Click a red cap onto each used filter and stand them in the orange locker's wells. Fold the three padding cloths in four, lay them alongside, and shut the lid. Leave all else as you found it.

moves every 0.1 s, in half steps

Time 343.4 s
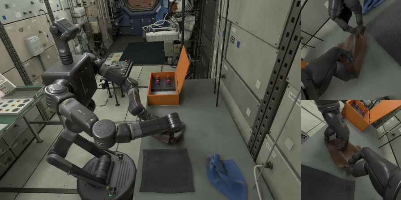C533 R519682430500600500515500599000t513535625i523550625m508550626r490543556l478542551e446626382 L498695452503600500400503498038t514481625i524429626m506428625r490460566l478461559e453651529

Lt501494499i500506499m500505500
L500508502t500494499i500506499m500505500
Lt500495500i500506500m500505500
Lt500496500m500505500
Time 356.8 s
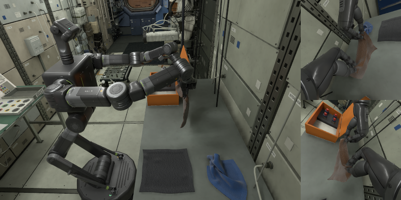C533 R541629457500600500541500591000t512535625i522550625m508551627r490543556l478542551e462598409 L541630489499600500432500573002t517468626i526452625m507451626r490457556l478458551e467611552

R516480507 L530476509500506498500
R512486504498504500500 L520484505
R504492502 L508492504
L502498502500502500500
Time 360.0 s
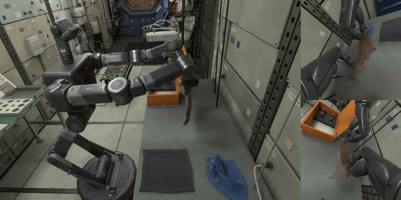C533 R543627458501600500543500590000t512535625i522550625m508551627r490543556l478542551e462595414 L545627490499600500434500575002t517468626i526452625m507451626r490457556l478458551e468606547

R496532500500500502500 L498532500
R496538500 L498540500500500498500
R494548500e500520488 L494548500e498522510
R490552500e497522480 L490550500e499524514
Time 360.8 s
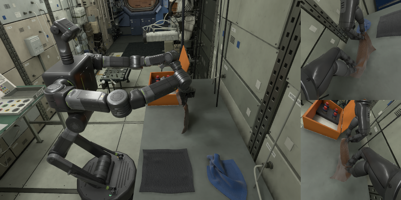C533 R538644458500600500543500590000t512536625i522550625m508551627r490543556l478542551e461605405 L540644490500600500434500575002t517468626i526452625m507451626r490457556l478458551e466618554

R458538502 L458536504
R456536502 L458536504
R456536504 L458538502
R458536504 L458538502
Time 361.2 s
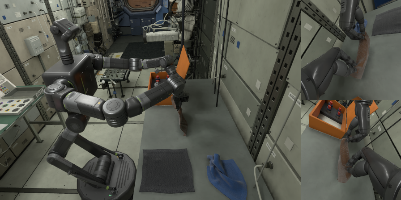C533 R530651458500600500543500590000t512536625i522550625m508551627r490543556l478542551e457610396 L533651491501600500434501575002t517468626i526452625m507451626r490457556l478458551e463625560

R458538504 L458538504
R460536502e485512471 L460538504
R460538502e483510471 L460538504
R460538502 L462538504
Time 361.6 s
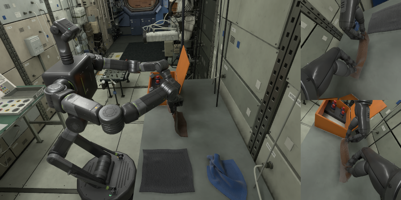C533 R523658459500600500543500590000t512536625i522550625m508551627r490543556l478542551e454613389 L525659491500600500434500575002t517468626i526452625m507451626r490457556l478458551e460631566

R458538504 L462538504
R460538504 L460540504
R460540504 L460538502
R460540504 L460538504e485514521
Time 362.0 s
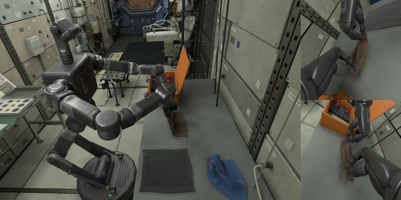C533 R515666459500600500543500590000t512536625i522550625m508551627r490543556l478542551e451617385 L518666492500600500434500575002t517468626i526452625m507451626r490457556l478458551e456636570

R460540502 L462540504
R460538502 L462540504
R460538502 L460540502
R462538504 L460538502
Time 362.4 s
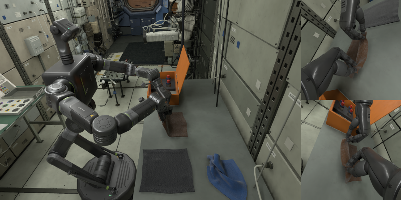C533 R508673460500600500543500590000t512536625i522550625m508551627r490543556l478542551e447620381 L510674492500600500434500575002t517468626i526452625m507451626r490457556l478458551e452640574

R462538504 L462538504
R460540504 L462540504
R460540504e485508485 L462540504
R460540502 L462540504
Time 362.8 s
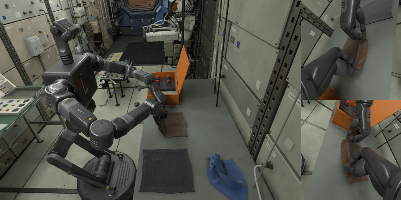C533 R500681460500600500543500590000t512536625i522550625m508551627r490543556l478542551e444623378 L503681493500600500434500575002t517468626i526452625m507451626r490457556l478458551e448644577

R462538502 L460540502
R462538504 L462538502
R464538503 L464538503
R468532503 L468532503
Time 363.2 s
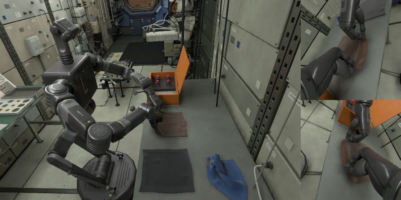C533 R493688461500600500543500590000t512536625i522550625m508551627r490543556l478542551e442626376 L496688493500600500434500575002t517468626i526452625m507451626r490457556l478458551e443648580

R474526501 L474526503
R482518501 L480518501
R488512500 L490512500
L494506500
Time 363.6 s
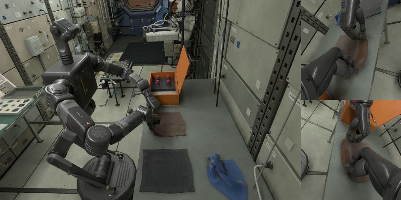C533 R490691461500600500543500590000t512536625i522550625m508551627r490543556l478542551e440628375 L493692493500600500434500575002t517468626i526452625m507451626r490457556l478458551e441650581

hold
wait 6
R502502502 L500502500
hold
L500502500
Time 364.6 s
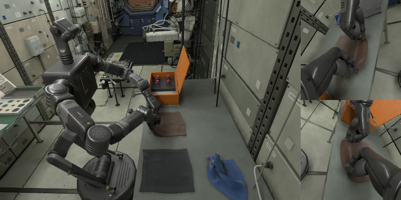C533 R491691461500600500543500590000t512536625i522550625m508551627r490543556l478542551e440628375 L493692493500600500434500575002t517468626i526452625m507451626r490457556l478458551e441650581

R498500500
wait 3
R498502498t505522492i499493497m497489494r500500501l500500501 L496502502t500472490i495508497m498509495r500500501
R496502494t503505497i501508500m499505498r500500503l501498502 L494502506t499490496i498494501m500493499r500501502l500500502
R494504490t503485500i502527502m500523500r500496506l501498504 L492502508t498511499i499477502m500480500r500502505l501503505
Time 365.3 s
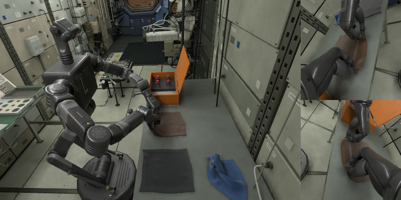C533 R490691460500600500543500590003t513537624i523554625m506555626r490543558l478540552e440628375 L493692494500600500434500575004t516467626i525449626m506446626r490458557l478458552e440650581

R494504488t503477500i501527501m501527499r500497508l501498507 L492502508t499519498i499470500m500476500r500502508l501504506
R494504488t502476501i500523500m500524499 L490502508t499523499i499472497m500475499r500501507l501502506
R492504488t500488500i499510499m499511499r500500504 L490502510t500513499i499485498m500485499
R492504488i499503499m500503500l500500502 L490504510t500504500m500493500r500500502
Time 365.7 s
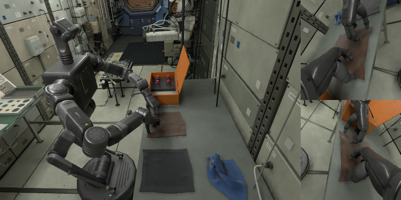C533 R489692458500600500543500590053t515513624i524581626m506581625r490540565l479539559e438628373 L491692496500600500434500575053t515487624i524419625m506419625r490460565l479461559e439650583

R492504488m500499500 L490504510i500500501
R494504490 L490504508
R496502494 Li500501500m500501500
R496502496 L496502502
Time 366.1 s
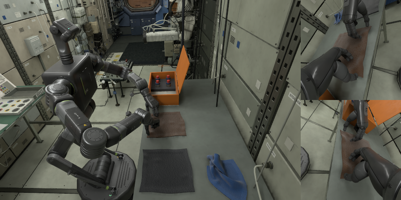C533 R488692456500600500543500590052t515513624i523580625m506580625r490540566l478539560e437628372 L490692497500600500434500575053t515487625i524420626m506419625r490460566l479461559e438650585

hold
R498502500
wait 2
R498492500 L498494502
R498482498 L498488502
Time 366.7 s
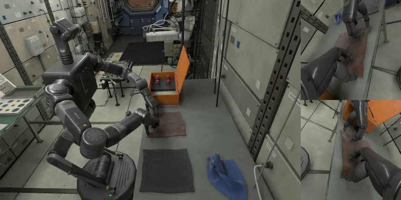C533 R488691456500600500543500590052t515513624i523580625m506580625r490540566l478539560e436628371 L490692497500600500434500575052t515487625i524420625m506420625r490460566l479461559e438650585

R498468496 L498478502
R500460494 L498472502
R506450494e502470492 L500466502
R512450494500502500500e504470494 L502464504
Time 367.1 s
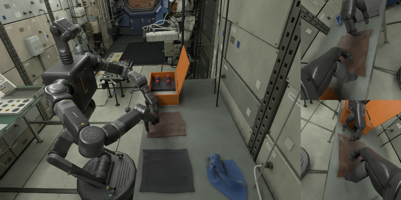C533 R489683455500600500543500590052t515513624i523580625m506580625r490540566l478539560e436624370 L490686498500600500434500575052t515487625i524420625m506420625r490460566l479461559e439648586

R516460493502512500500e504474496 L506464506
R516474493502526502500 L510466506502498500500
R516480495500534500500 L516466507502490500500
R516482495500534500500 L518470505500484500500
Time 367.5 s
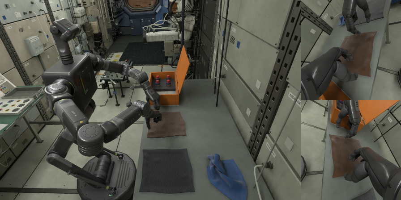C533 R492677454499600501558500581052t515513624i523580625m506580625r490540566l478539560e436620369 L493679499500600501431500572052t515487625i524420625m506420625r490460566l479461559e441645586

R520480495500536500500 L522472507500480500500
R524478493500536500500 L524474509500480500500
R526476495498536498500 L526474509500480500500
R526478493498534500500 L526474509500482498500
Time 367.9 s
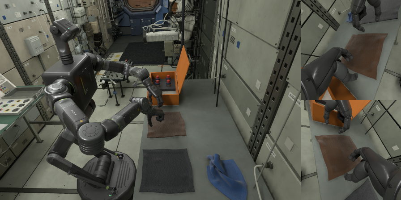C533 R497672452500600500576500565052t515513624i523580625m506580625r490540566l478539560e437619369 L498673500500600500422500562052t515487625i524420625m506420625r490460566l479461559e443643584

R526478495500534500500 L526474509500482500500
R526476493500536500500 L526474509500482500500
R526476493500536498500 L528474509500482500500e518480491
R526476493500536498500 L526476509500482498500
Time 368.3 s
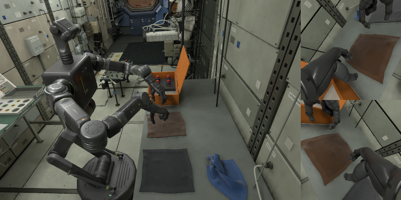C533 R503668451500600501590500544052t515513624i523580625m506580625r490540566l478539560e440618371 L504668502500600500415500552052t515487625i524420625m506420625r490460566l479461559e446641582

R524478495500532500500 L524478509500484498500
R520482495500528500500 L520480507500486500500
R516486495498524500500 L516482505500488500500
R510490498498518500500 L512486504500490500500
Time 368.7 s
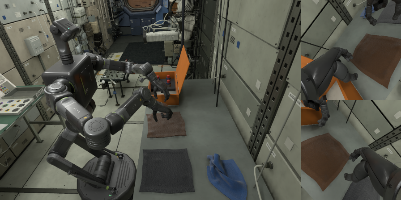C533 R507664450500600501596500527052t515513624i523580625m506580625r490540566l478539560e442618374 L508664503500600500410500544052t515487625i524420625m506420625r490460566l479461559e449638581

R506494500
hold
R498500500
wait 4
R500514502t500502500m500499500 L500514498500496500500t500499500
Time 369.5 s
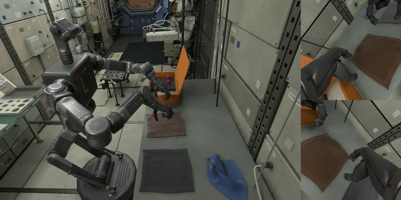C533 R508663450500600500597500525052t515513624i523580625m506580625r490540566l478539560e443617375 L508663504500600500410500543052t515487625i524420625m506420625r490460566l479461559e449638580

R504530502500500498500t500508500i500497500m500496500r500500499l500500499 L502530496500492498500t500493499i500503500m500503499r500500499
R506548506t500502500i500498500m500498500r500501500l501500500e502514506 L502548494500488498500t500498500i500502500m500502500r500500501
R510556506502498498500t500505500i500497500m500497500r500501500 L504556492500486498500t500495500i500503500m500503500r500500501
R510562506502498498500t500499500i500499500m500499500r500500501 L504562490500484498500t501488498i499507499m500507499r500500498l500500498
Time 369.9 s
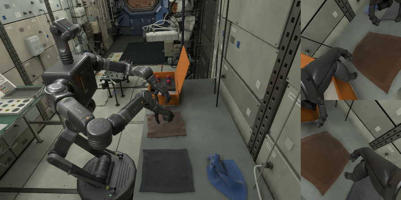C533 R509671451500600501597499525046t515517624i523578625m506578625r490541566l479539559e444620376 L509671502501600500407501536046t515483624i524422625m506422625r490460566l479461559e448642578

R510562506500498498500 L504562490500484498500t500497500i500502500m500501500r500500499l500500501
R510564506500498496500 L504562490500484498500t500504500i500499500r500500501l500500501
R510560508 L504560492500482496500r500500501
R508552506500498498500 L504552492498486496500r500500501
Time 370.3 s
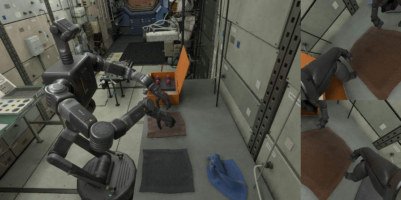C533 R512683452502600501596498527045t515517625i523577625m506577625r490540566l479539560e444627379 L510683500502600500403502525044t515482624i524424625m506423625r490460566l479461560e446648575

R506540504500498498500 L502540494498490498500
R502524502 L502522498500494498500
hold
L498502500
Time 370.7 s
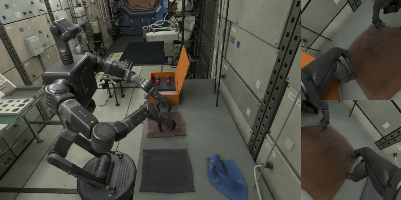C533 R513689452503600501596497528045t515517625i523577625m506577625r490540566l479539560e444629380 L511688500503600500402503520046t515484624i524423625m506423625r490460566l479461560e445651573

hold
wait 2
R498502500 L498502500
R498504500 L498506500
R498508500 L498508500
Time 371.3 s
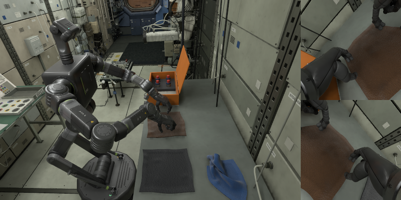C533 R513689452503600501596497528045t515517625i523577625m506577625r490540566l479539560e443630380 L511689499503600500402503521046t515484624i524423625m506423625r490460566l479461560e445651573

R498510500 L498510500
R498512502 L498510500
R498512502 L498512500
R498512500 L498512500
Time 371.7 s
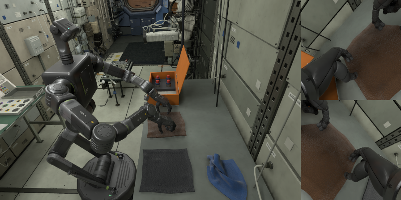C533 R513691452503600501596497528045t515517625i523577625m506577625r490540566l479539560e443631381 L511691499503600500402503521046t515484624i524423625m506423625r490460566l479461560e444652572

R498510500e502494498 L498512500498500502500
R498510500 L498512500e502496504
R498510500 L498512502
R498512500 L498510502
